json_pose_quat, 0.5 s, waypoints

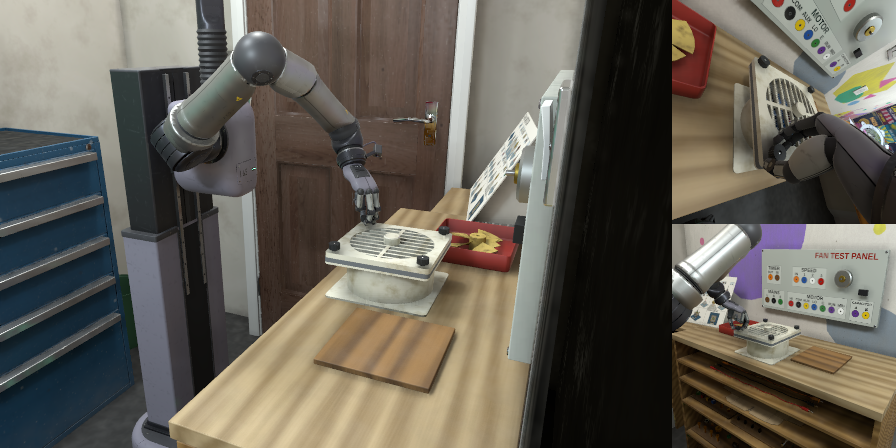R 431 -22 108, 0 1 -100, 70 -71 0, 22, tips 14 22 104, 21 57 105, 5 57 106, -8 37 47. Base. Camera 777 -1035 463, -36 87 -33, 92 38 0
{"arm": {"position": [0.431, -0.022, 0.108], "rotation": [0.003, -0.926, -0.379, -0.001], "gripper": 0.022, "thumb": [0.014, 0.022, 0.104], "index": [0.021, 0.057, 0.105], "middle": [0.005, 0.057, 0.106], "ring": [-0.008, 0.037, 0.047]}, "base": [0.000, 0.000, 0.000]}

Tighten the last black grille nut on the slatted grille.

{"arm": {"position": [0.431, -0.022, 0.109], "rotation": [0.001, -0.580, -0.815, -0.004], "gripper": 0.027, "thumb": [0.013, 0.020, 0.104], "index": [0.020, 0.059, 0.105], "middle": [0.006, 0.059, 0.106], "ring": [-0.008, 0.034, 0.054]}}
